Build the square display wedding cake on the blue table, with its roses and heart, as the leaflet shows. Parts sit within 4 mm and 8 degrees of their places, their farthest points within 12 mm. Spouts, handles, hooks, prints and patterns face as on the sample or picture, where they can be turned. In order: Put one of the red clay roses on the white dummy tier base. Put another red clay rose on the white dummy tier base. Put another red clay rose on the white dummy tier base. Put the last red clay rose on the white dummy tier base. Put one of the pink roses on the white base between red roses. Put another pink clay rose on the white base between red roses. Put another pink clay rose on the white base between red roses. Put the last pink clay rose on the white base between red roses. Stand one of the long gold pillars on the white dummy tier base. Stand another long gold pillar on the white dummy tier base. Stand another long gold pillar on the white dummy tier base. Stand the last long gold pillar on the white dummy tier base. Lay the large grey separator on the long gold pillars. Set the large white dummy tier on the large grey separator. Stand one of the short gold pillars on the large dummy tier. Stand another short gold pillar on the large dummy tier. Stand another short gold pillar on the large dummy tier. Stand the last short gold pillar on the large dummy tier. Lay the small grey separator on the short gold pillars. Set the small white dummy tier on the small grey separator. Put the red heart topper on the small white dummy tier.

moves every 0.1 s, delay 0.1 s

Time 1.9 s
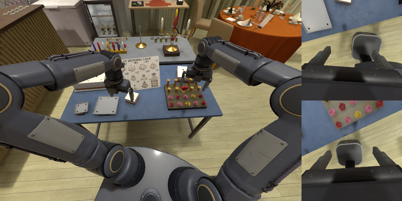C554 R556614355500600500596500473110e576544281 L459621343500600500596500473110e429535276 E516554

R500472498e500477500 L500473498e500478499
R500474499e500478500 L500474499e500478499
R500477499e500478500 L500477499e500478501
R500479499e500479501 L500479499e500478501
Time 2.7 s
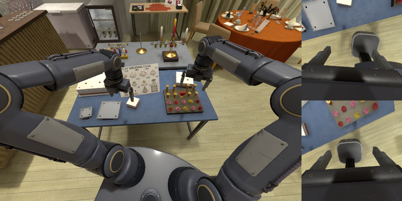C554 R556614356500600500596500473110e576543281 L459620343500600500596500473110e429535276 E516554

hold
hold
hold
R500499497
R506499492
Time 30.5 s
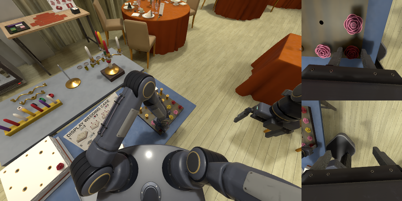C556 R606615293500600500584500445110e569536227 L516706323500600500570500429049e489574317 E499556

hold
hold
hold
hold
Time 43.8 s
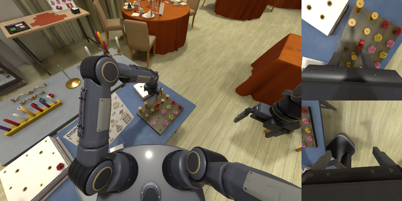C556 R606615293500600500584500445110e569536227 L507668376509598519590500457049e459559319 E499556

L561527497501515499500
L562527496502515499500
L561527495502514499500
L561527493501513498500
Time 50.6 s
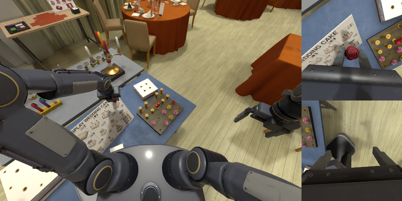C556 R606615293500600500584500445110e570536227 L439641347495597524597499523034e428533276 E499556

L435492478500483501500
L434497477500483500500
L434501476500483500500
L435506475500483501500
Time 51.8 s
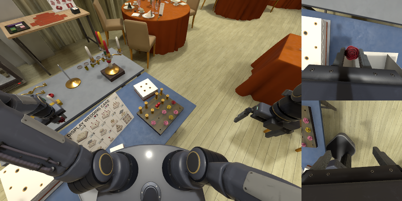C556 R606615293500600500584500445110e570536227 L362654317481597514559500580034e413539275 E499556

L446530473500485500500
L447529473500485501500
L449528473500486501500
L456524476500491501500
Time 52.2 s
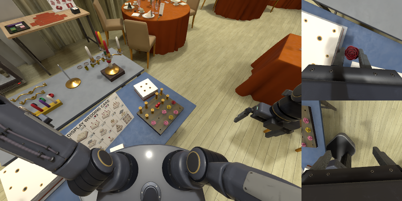C556 R606615293500600500584500445110e570536227 L340667307478597510541500591034e399550283 E499556

L465519480
L476513486
L485508491
L493503496
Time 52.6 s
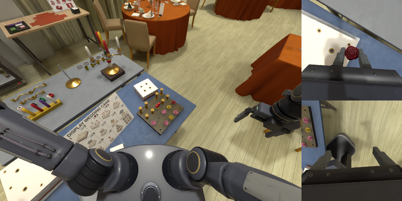C556 R606615293500600500584500445110e570536227 L324676298477597508533500594034e388560282 E499556

hold
hold
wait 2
L502499500
hold
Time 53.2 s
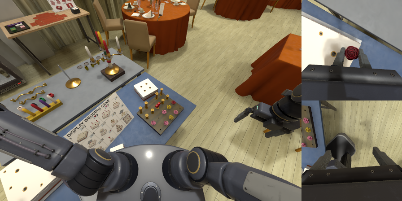C556 R606615293500600500584500445110e570536227 L322677297477597508533500594034e387561282 E499556

L502499500
hold
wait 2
L499504499
L499509499501500499500
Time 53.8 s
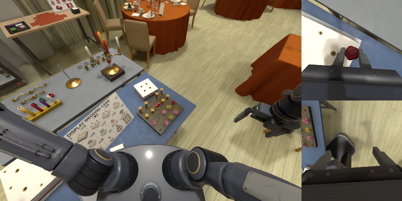C556 R606615293500600500584500445110e570536227 L323677297477597508533500594034e387561282 E499556

L499512499
L499512499
L500512500
L501511500
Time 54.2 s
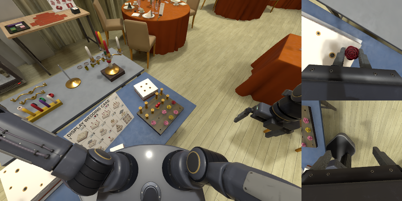C556 R606615293500600500584500445110e570536227 L322682297478597509534499594034e384564282 E499556

L501510500
L501510499
L501511500
L502512500
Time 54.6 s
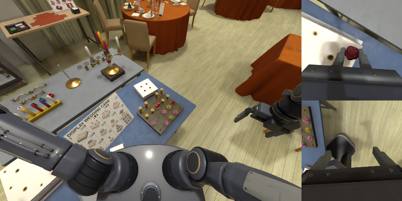C556 R606615293500600500584500445110e570536227 L322686297477597509533499594034e382567282 E499556

L502511499
L501508499
hold
hold
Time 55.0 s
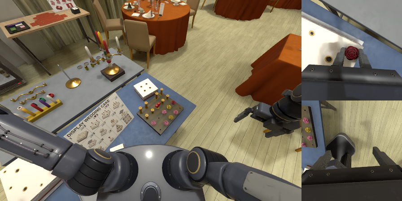C556 R606615293500600500584500445110e570536227 L322689297477597509534500594034e381570283 E499556

hold
L501502499
L501500499500500500515
L501499499
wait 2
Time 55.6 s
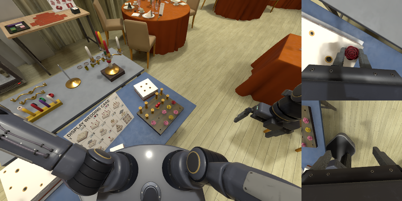C556 R606615293500600500584500445110e570536227 L322689297477597509534500594035e381569283 E499556

hold
hold
L501498500
L501494500
L501490500
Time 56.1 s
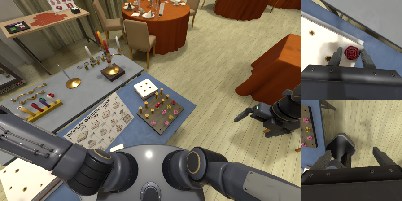C556 R606615293500600500584500445110e570536227 L322689297477597509534500594049e381569283 E499556

L500486499
L502483500
L509480503
L518476507
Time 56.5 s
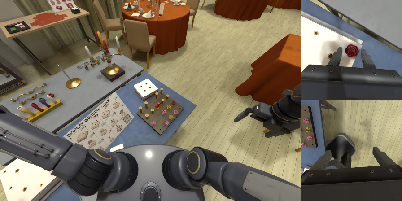C556 R606615293500600500584500445110e570536227 L323683297477597509533500594049e384566282 E499556

L531470511500502500500
L543465516500505500500
L552464519500510500500
L556466521500513500500
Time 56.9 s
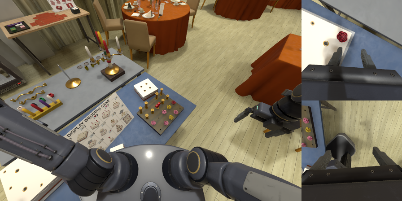C556 R606615293500600500584500445110e570536227 L336671303477597510538499593049e394554282 E499556

L558467522500515501500
L557468522500515501500
L558468522500515500500
L558468522500515500500
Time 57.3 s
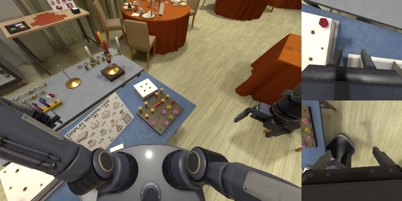C556 R606615293500600500584500445110e570536227 L360657312478597515556500583049e410540276 E499556

L559471523500516500500
L561475524501516500500
L563482524501516500500
L564489524501517500500
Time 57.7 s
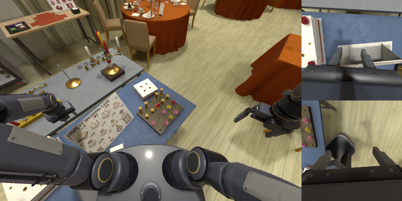C556 R606615293500600500584500445110e570536227 L384646322482596520573500568049e419533263 E499556

L566494526501518500500
L567498526500517500500
L567500525501517500500
L567501525501517500500
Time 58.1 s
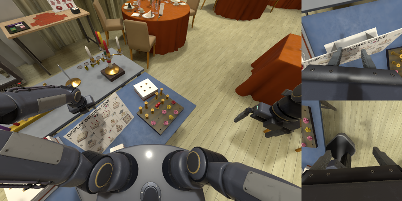C556 R606615293500600500584500445110e570536227 L411644332486596524588500548049e421533261 E499556

L564504524501517500500
L565508525501517500500
L564514524501517499500
L562518523501516499500
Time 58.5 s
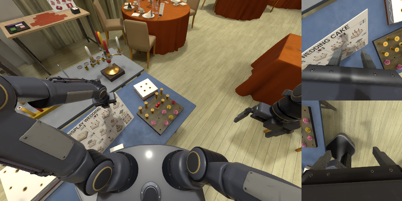C556 R606615293500600500584500445110e569536227 L438646343492596528597501526049e428533273 E499556

L561522522501516499500
L560523523501516500500
L561525523501516500500
L561525522502516499500
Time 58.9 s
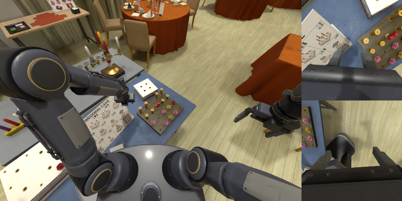C556 R606615293500600500584500445110e569536227 L464656352498595530600501503049e442536290 E499556

L561525522502516499500
L560524522501516499500
L560525522501516499500e528530533
L559524522501516499500e525532531
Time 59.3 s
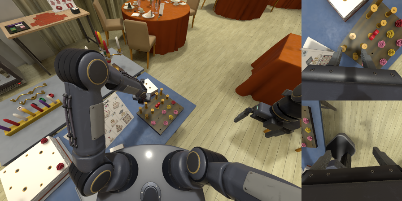C556 R606615293500600500584500445110e569536227 L489666361506595530598500480049e457546305 E499556

L560524522502516499500e526535529
L559524522502516499500
L559524522501516499500
L560525523501516499500
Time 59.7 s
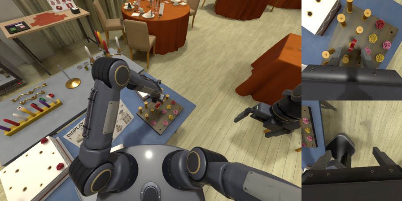C556 R606615293500600500584500445110e569536227 L514677370514595530591500458049e468560317 E499556

L558525522501515499500
L556524521502514499500
L548521518501510499500
L538517515501505500500
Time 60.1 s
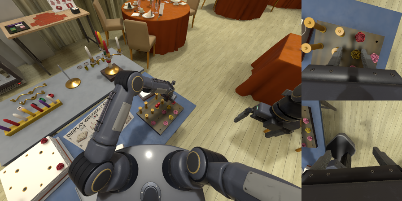C556 R606615293500600500584500445110e569536226 L538688379520594527581500441049e477580326 E499556

L527512511
L517507507
L507503504501500499500
hold
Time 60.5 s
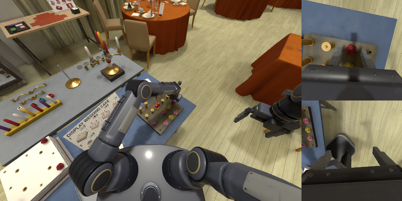C556 R606615293500600500584500445110e569536226 L549693383520594527579500439049e485594327 E499556

L499499500
hold
L499500499
L499506499
L499513499
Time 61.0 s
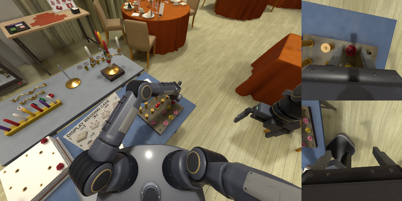C556 R606615293500600500584500445110e569536226 L549693384521594527579500439049e485595327 E499556

L499517499
L499517499
L499515499
L499513499
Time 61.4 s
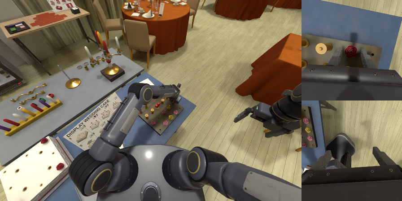C556 R606615293500600500584500445110e569536226 L549700384521594527579500439049e486599327 E499556

L499511499
L499509500
hold
L500501499
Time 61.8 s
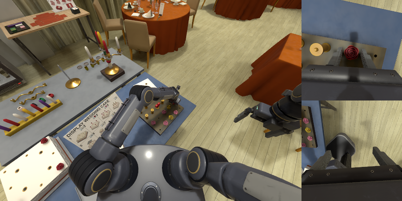C556 R606615293500600500584500445110e569536226 L549705384521594527579500439049e487603328 E499556

hold
L500499499500500500481
L499499499
hold
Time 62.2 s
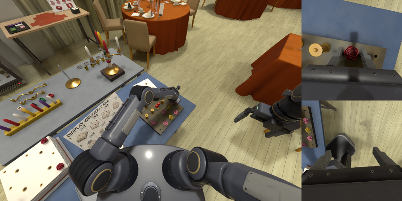C556 R606615293500600500584500445110e569536226 L549705384521594527579500439049e487604328 E499556

hold
hold
hold
hold
L499499499500500500495
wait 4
L498499499
hold
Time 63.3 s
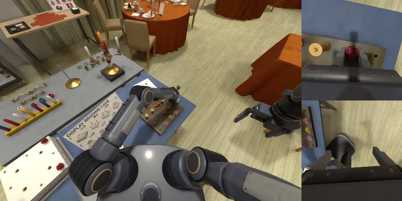C556 R606615293500600500584500445110e569536226 L549705383521594527579500439034e487604328 E499556

hold
hold
L499495499
L499490499
L499483499
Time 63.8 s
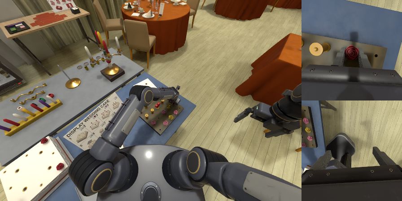C556 R606615293500600500584500445110e569536226 L549705383521594527579500439034e487603328 E499556

L498477499
L490472498
L480470498
L466465497500499500500
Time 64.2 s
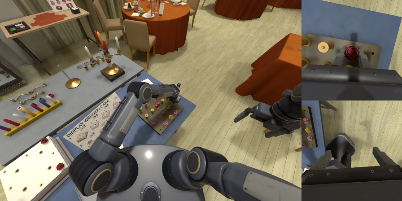C556 R606615293500600500584500445110e569536226 L547696383521594527579500439034e485595327 E499556

L456461495500498500500e464455499
L447460494500494500500
L444464493499489500500
L440466493499487500500
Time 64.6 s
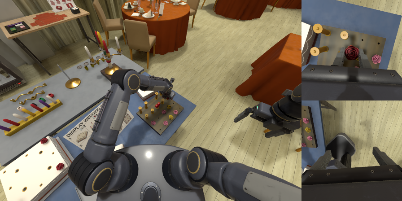C556 R606615293500600500584500445110e569536226 L531681382520594528581500442034e472577326 E499556

L440469491500486500500
L440471490500486500500
L440471489500486501500
L439470489499486501500
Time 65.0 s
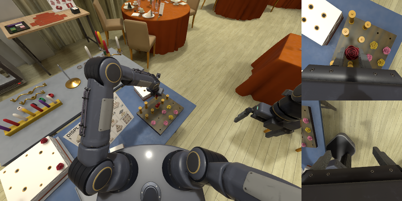C556 R606615293500600500584500445110e569536227 L507668378515594531591499458034e459559319 E499556

L439470488499486500500
L439470487500486500500
L440471485500486500500
L440470484500486501500
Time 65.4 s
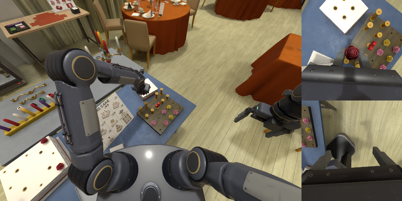C556 R606615293500600500584500445110e569536227 L483656374508594533597499477034e445547307 E499556

L441471484500486501500
L441472483500486500500
L441474481499485500500
L438478479499485500500
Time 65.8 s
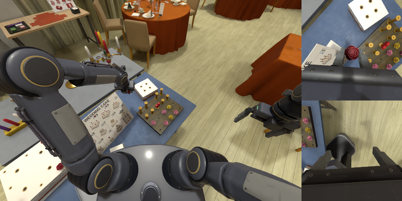C556 R606615293500600500584500445110e569536227 L458644367501594535600500497034e433539292 E499556

L439485478500485500500
L438491477500484500500
L437495476500484501500
L437499474500484501500
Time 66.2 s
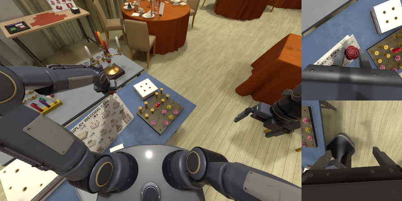C556 R606615293500600500584500445110e569536227 L433638359494594534598499519034e424535278 E499556

L437501473500484501500
L439504471500484500500
L441507471500485500500
L442511470500485500500
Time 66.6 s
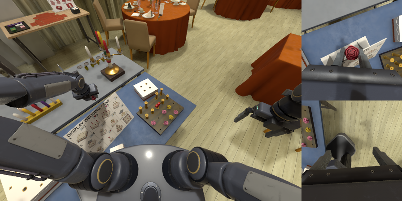C556 R606614293500600500584500445110e570536227 L407638348486594531591499541034e420534268 E499556

L441514469500484501500
L442515468500484501500
L443516467499485500500
L445516466500485500500
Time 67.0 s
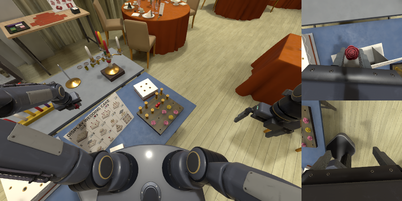C556 R606614293500600500584500445110e570536227 L383644335480594528580500560034e417535266 E499556

L445516465500485501500
L446516464500485501500
L446516463500485500500
L447516462500485500500
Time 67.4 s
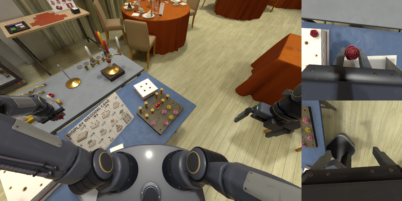C556 R606614293500600500584500445110e570536227 L360651321474594522565500576034e412537270 E499556

L448516461500485500500
L448516459500484501500
L449516458500484501500
L450516458500485500500
